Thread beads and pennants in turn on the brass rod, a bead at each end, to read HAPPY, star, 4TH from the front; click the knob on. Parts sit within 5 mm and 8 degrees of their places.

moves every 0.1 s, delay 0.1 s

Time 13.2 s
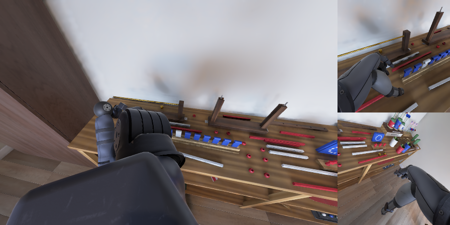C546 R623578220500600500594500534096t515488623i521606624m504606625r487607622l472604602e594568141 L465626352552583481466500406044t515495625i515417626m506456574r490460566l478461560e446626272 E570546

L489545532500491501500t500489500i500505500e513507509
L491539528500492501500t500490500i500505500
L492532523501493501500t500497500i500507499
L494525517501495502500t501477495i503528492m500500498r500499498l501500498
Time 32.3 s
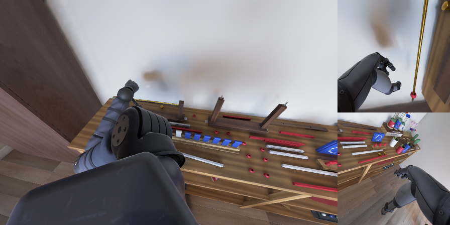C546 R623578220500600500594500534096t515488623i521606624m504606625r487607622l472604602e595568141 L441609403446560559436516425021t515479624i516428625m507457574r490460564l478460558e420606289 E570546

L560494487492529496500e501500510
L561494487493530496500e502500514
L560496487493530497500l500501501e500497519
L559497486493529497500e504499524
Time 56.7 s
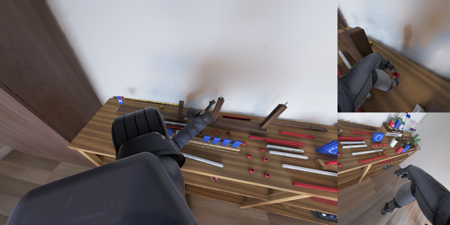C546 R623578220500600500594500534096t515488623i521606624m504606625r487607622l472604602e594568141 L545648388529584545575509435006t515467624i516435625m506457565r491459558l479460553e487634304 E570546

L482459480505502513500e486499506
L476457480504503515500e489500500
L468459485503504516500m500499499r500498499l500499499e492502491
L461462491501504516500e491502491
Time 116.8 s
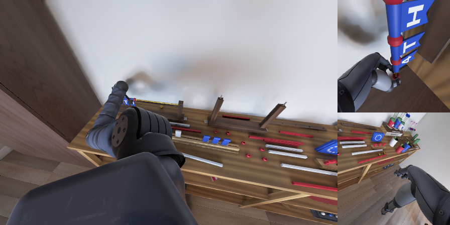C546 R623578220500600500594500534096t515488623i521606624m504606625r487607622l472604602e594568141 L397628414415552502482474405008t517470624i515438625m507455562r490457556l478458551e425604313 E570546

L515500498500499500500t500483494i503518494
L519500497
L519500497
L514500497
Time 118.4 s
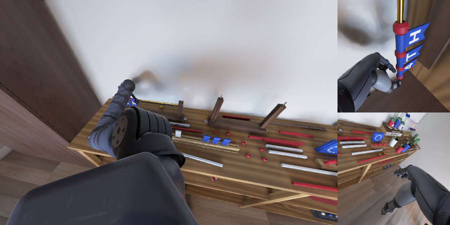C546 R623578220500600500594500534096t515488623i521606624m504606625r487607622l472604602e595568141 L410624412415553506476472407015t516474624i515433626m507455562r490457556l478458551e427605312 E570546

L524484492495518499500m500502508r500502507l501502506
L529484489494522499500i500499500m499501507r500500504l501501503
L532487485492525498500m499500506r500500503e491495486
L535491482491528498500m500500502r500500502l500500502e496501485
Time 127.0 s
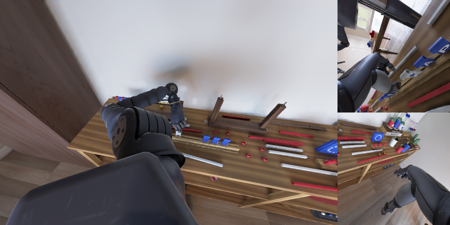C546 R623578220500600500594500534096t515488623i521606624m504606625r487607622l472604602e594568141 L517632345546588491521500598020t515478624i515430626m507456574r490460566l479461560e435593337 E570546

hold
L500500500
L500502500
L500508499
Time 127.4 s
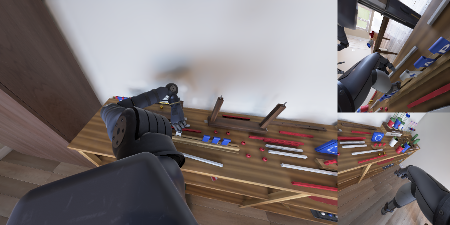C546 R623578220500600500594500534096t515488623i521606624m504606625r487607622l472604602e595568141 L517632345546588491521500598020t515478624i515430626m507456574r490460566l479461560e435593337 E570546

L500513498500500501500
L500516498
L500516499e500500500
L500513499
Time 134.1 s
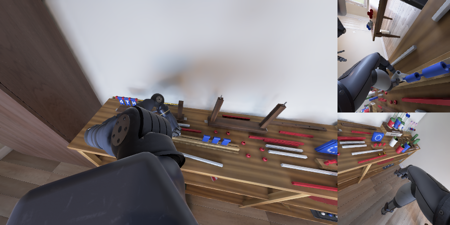C546 R623578220500600500594500534096t515488623i521606624m504606625r487607622l472604602e595568141 L511639342558581510493493600005t515468624i516441626m507456569r491460561l479461555e424602314 E570546

L500496500m500500497r499499498l500499498
L500492500
L500488500
L499485500499499500500r500499499l500499499
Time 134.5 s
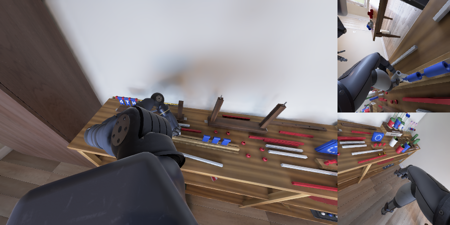C546 R623578220500600500594500534096t515488623i521606624m504606625r487607622l472604602e595568141 L511637342558581510493493600005t515468624i516441626m507456566r490459559l478460553e424601314 E570546

L497478502499497500500
L495471504500496500500
L490469507500492500500
L484471511499486500500
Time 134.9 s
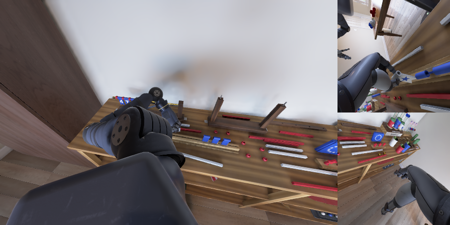C546 R623578220500600500594500534096t515488623i521606624m504606625r487607622l472604602e595568141 L509626343557581513488493599005t515468624i516441626m507456566r490459558l478459553e422599314 E570546

L478475515498481500500
L473480519498477500500
L467488522498473501500e496510471
L463496523498471501500e500513469
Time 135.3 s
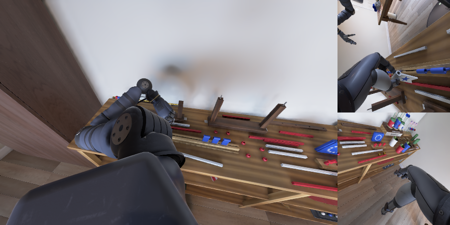C546 R623578220500600500594500534096t515488623i521606624m504606625r487607622l472604602e595568141 L499616351551582528458496591005t515468624i516441626m507456566r490459558l478459553e419600305 E570546

L462501524498470501500
L460503525499470501500
L457502525499470502500e502509477
L454502524499470502500e507513481
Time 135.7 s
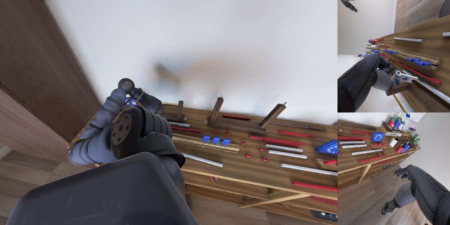C546 R623578220500600500594500534096t515488623i521606624m504606625r487607622l472604602e595568141 L480616363533583545422497562005t515468624i516441626m507456566r490459558l478459553e419604293 E570546

L453501523499470502500e504507484
L451500523499470502500
L449499523499470501500
L448499522499470501500
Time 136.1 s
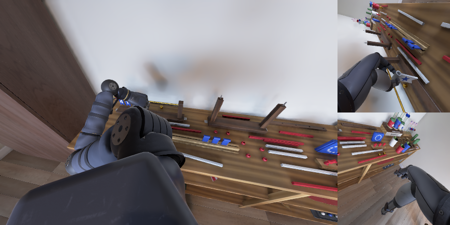C546 R623578220500600500594500534096t515488623i521606624m504606625r487607622l472604602e594568141 L458616374508585552402496521005t515468624i516441626m507456566r490459558l478459553e419605287 E570546

L448499522499470501500
L448499523498470501500
L449499523498470501500
L451499524499470501500
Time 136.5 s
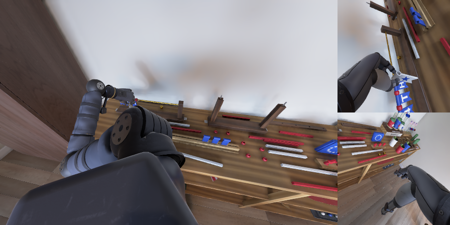C546 R623578220500600500594500534096t515488623i521606624m504606625r487607622l472604602e595568141 L433616384484587547403496475005t515468624i516441626m507456566r490459558l478459553e417603287 E570546

L452501526499470501500e499498514
L454502528499470501500e507506524
L456503530499469501500e508505529
L459505532498469501500e504498530
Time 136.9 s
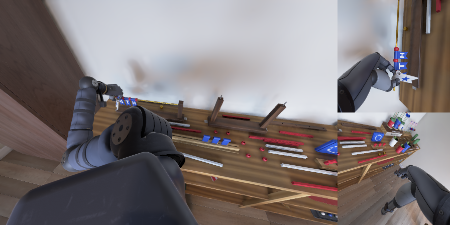C546 R623578220500600500594500534096t515488623i521606624m504606625r487607622l472604602e595568141 L414616393467587535421495439005t515468624i516441626m507456566r490459558l478459553e418603293 E570546

L462508533499471501500
L466511533499472501500
L473513530499475501500
L480513526500479501500
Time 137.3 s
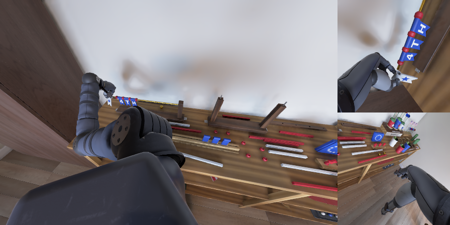C546 R623578220500600500594500534096t515488623i521606624m504606625r487607622l472604602e595568141 L394621408455588512461492408005t515468624i516441626m507456566r490459558l478459553e421600310 E570546

L487513521500484501500
L492512516500489501500
L497507509500495501500
hold
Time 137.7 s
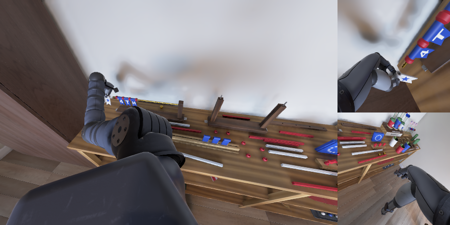C546 R623578220500600500594500534096t515488623i521606624m504606625r487607622l472604602e595568141 L388626414453588502481492402005t515468624i516441626m507456566r490459558l478459553e423598316 E570546

hold
hold
L506501500
L510502500
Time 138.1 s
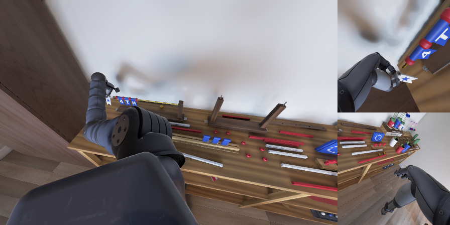C546 R623578220500600500594500534096t515488623i521606624m504606625r487607622l472604602e595568141 L388626415453588501482492402005t515468624i516441626m507456566r490459558l478459553e424599317 E570546

L511501499
L511500498
L511499498
L511500498t502493499r500499500
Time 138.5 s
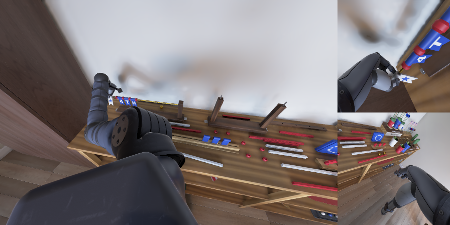C546 R623578220500600500594500534096t515488623i521606624m504606625r487607622l472604602e595568141 L393627415452588501482492402005t515468624i516441626m507456566r490459558l478459553e424601316 E570546

L515500497
L520500496
L523500495
L525500495
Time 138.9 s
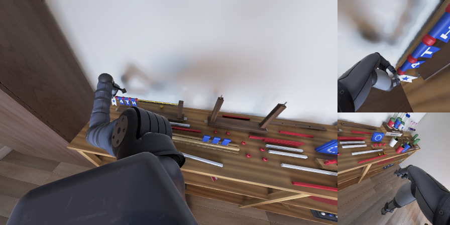C546 R623578220500600500594500534096t515488623i521606624m504606625r487607622l472604602e595568141 L401627413452588501482492402005t516469625i516442626m507456566r490458558l478459553e426604314 E570546

L520500496
L514500498
L507500499
hold
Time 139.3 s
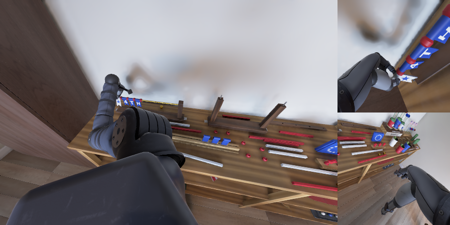C546 R623578220500600500594500534096t515488623i521606624m504606625r487607622l472604602e595568141 L408627412452588501482492402005t516469625i516441626m507456566r490458558l478459553e427606313 E570546

hold
hold
L500499500t500494498i501506498
Lt500498500i500502500
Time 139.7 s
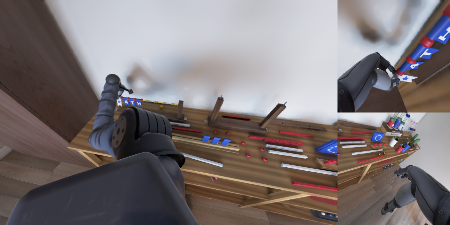C546 R623578220500600500594500534096t515488623i521606624m504606625r487607622l472604602e595568141 L409627412452588501482492402005t516469625i516441626m507456566r490458558l478459553e427606313 E570546

L500498500t500501500i500499500
L500497500t500502500i500498500
L505491498t500503500i499497500
L511484495499501500500t500504500i499496500
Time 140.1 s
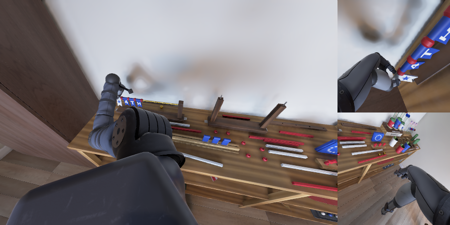C546 R623578220500600500594500534096t515488623i521606624m504606625r487607622l472604602e595568141 L410625411453588501482492402008t515471625i516439626m507456565r490458558l478459553e427605313 E570546

L519480491499501499500t500510500i499488500m500500502r500500502l500501502
L526480487499501498500t500507499i500489499m500500504l500501504
L535483482498501497500m500500504r500503504
L544486478497502496500m499499504r500502504l500500503
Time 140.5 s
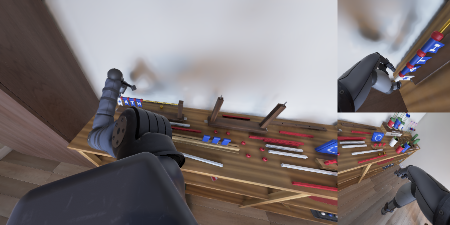C546 R623578220500600500594500534096t515488623i521606624m504606625r487607622l472604602e595568141 L421617406455589501480490403022t515479624i515428625m507456569r490458561l478460556e427606313 E570546

L550494474497503495500m499500505r500501504
L554502472497503495500r500499503l500500502
L556507471496502495500i500501500m500500502r500500502
L556510471496502494500m500500501r500500502l501500501
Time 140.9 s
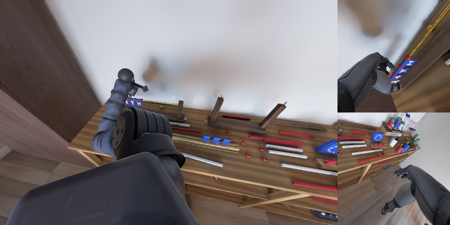C546 R623578220500600500594500534096t515488623i521606624m504606625r487607622l472604602e595568141 L442616395460592499475489404023t515479624i515427625m506456573r490459565l478460558e429609311 E570546

L557512473496503493500
L557513474495503493500l501501501
L558513475494503492500m500500501
L558512476494504491500
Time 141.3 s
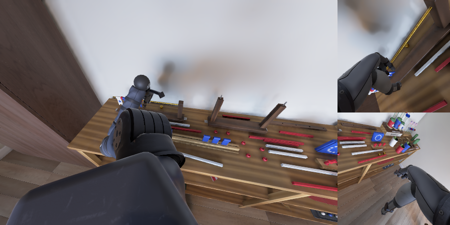C546 R623578220500600500594500534096t515488623i521606624m504606625r487607622l472604602e595568141 L467621383469595495470485406022t515479624i515428625m506456574r490460566l479460559e436616309 E570546

L559510477495504491500e512505507
L559509478495504491500e496491513
L558508478494504490500e493486519
L558508478493503489500e508496518
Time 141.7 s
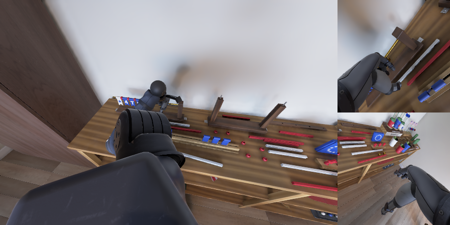C546 R623578220500600500594500534096t515488623i521606624m504606625r487607622l472604602e594568141 L493625372481598489462482409022t515479624i515428625m506456574r490460566l479461559e440617313 E570546

L559506478494503489500
L559505477495504489500
L558504476495504489500
L557504475495503488500
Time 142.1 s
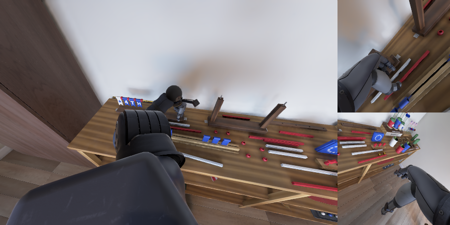C546 R623578220500600500594500534096t515488623i521606624m504606625r487607622l472604602e594568141 L520628361495598481455481413022t515479624i515428625m506456574r490460566l479461559e448618319 E570546

L557504473496503488500
L557503472497503489500
L556503472498502490500
L556503473498502490500
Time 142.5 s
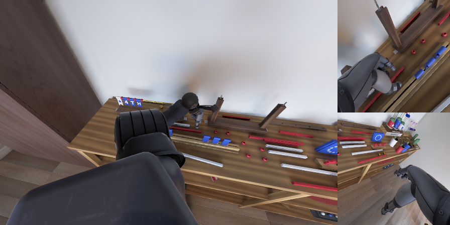C546 R623578220500600500594500534096t515488623i521606624m504606625r487607622l472604602e595568141 L549630347512596475447485416022t515479624i515428625m506456574r490460566l479461559e466626320 E570546

L557504473498503490500
L557505474498502490500
L558506477499502491500
L559507480499502491500
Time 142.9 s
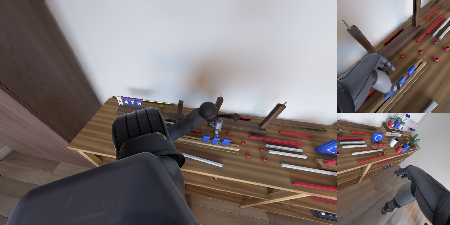C546 R623578220500600500594500534096t515488623i521606624m504606625r487607622l472604602e595568141 L575632336524593472443491419022t515479624i515428625m506456574r490460566l479461559e483630315 E570546

L560509483499502492500
L560510485499502492500
L560512488499502493500
L560514491498502493500e537494493
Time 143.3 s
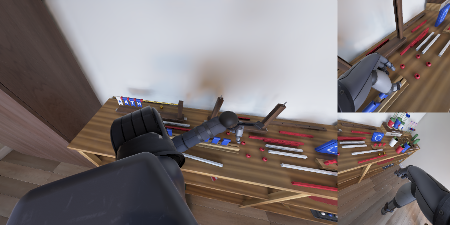C546 R623578220500600500594500534096t515488623i521606624m504606625r487607622l472604602e595568141 L602636329533589469439496421022t515479624i515428625m506456574r490460566l479461559e501630310 E570546

L559517493498502494500e532490504
L555520495499502495500e531488506
L547521498499502495500e526487507
L538519499499501496500e522488506
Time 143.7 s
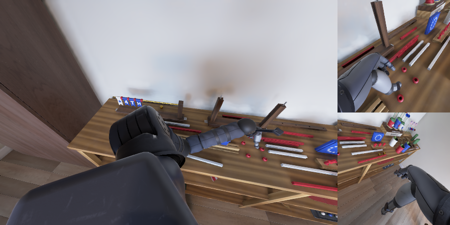C546 R623578220500600500594500534096t515488623i521606624m504606625r487607622l472604602e594568141 L627644325539586466435499424022t515479624i515428625m506456574r490460566l479461559e515625312 E570546

L528517501499500497500e516490506
L519515500e511491507
L509509501500500499500e504495505
L502504502
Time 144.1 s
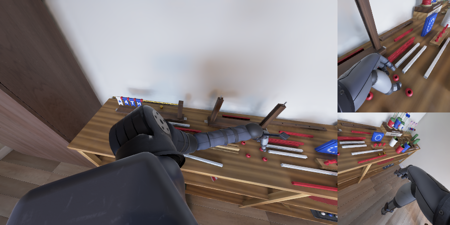C546 R623578220500600500594500534096t515488623i521606624m504606625r487607622l472604602e594568141 L636649325541584465435500424022t515479624i515428625m506456574r490460566l479461559e520621314 E570546

hold
hold
L499500500
hold
L500503501
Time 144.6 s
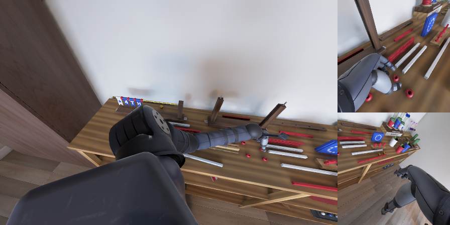C546 R623578220500600500594500534096t515488623i521606624m504606625r487607622l472604602e595568141 L636649325541584465435500424022t515479624i515428625m506456574r490460566l479461559e521621315 E570546

L502509502
L503514503
L503517503500500499500
L502516502
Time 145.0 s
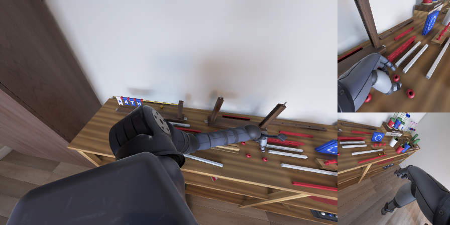C546 R623578220500600500594500534096t515488623i521606624m504606625r487607622l472604602e595568141 L637654326541584465435500424022t515479624i515428625m506456574r490460566l479461559e521621314 E570546

L500512501
L500507500500499500500
hold
hold
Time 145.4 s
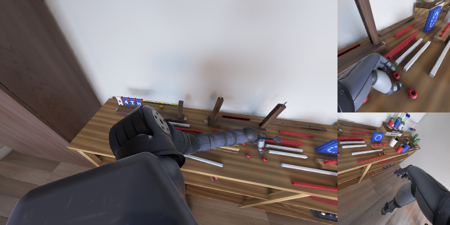C546 R623578220500600500594500534096t515488623i521606624m504606625r487607622l472604602e595568141 L638659327542584465435500424022t516479624i515428625m506456574r490460566l479461559e522621313 E570546

L500499501t500497500i500503500
Lt500496500i500504500
Lt499496500
L500499500t499497500i499504500
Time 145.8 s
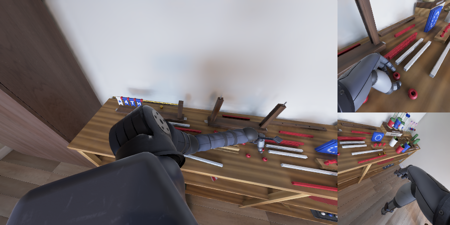C546 R623578220500600500594500534096t515488623i521606624m504606625r487607622l472604602e594568141 L638658327542584465436500423017t516476624i516431625m506456574r490460566l479461559e522621313 E570546

Lt499497500i499504500
Lt500497500i500504500
Lt500497500i500505500
Lt500497500i500505500
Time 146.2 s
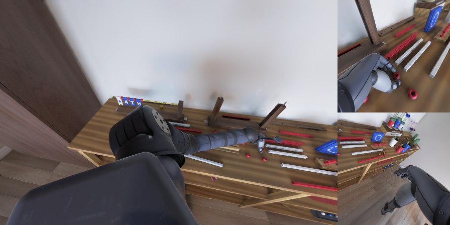C546 R623578220500600500594500534096t515488623i521606624m504606625r487607622l472604602e595568141 L638658327542584465436500423012t515472624i515435625m506456574r490460566l479461559e522621313 E570546

Lt500497500i500505500
Lt501500500i500501500
Lt501494499i501507498m500500499r500500499l500500499
Lt501487496i502513495m500500497r500500497l500500497
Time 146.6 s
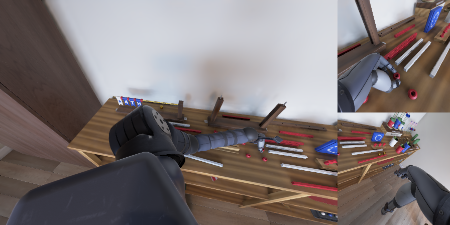C546 R623578220500600500594500534096t515488623i521606624m504606625r487607622l472604602e595568141 L638658327542584465436500423010t515472624i515437626m506456574r490460566l479461559e522621313 E570546

Lt501483495i503516494l501500497
Lm500500497r500500497
L499499500t501483495m500500497r500500497l501499498
L497494501i502515495m500500497l500500498
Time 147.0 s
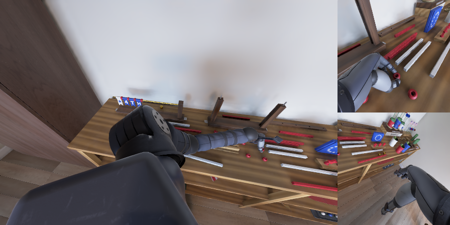C546 R623578220500600500594500534096t515488623i521606624m504606625r487607622l472604602e595568141 L638658327542584465436500423008t515471624i516439625m506456571r490460563l479461556e522621313 E570546

L493488503500500501500m500500497r500500497l500500498
L486482505500500502500m500500497r500500497l500500498
L479478508501500502500
L470474512502499504500m500500497r500499497l500499498
